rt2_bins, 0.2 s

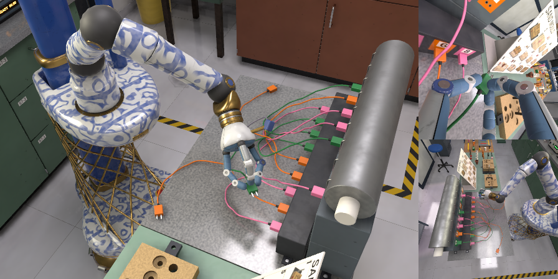R 669 96 950, 80 -34 -49, -14 -91 40, 14, tips 0 -20 146, 6 3 140, -15 10 145. Base. Camera 1103 -331 1754, -55 40 -73, 64 77 -6

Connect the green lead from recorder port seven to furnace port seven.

0 141 157 136 130 128 172 254 128 130 126 125 126 126 132 126 125 128 128 128
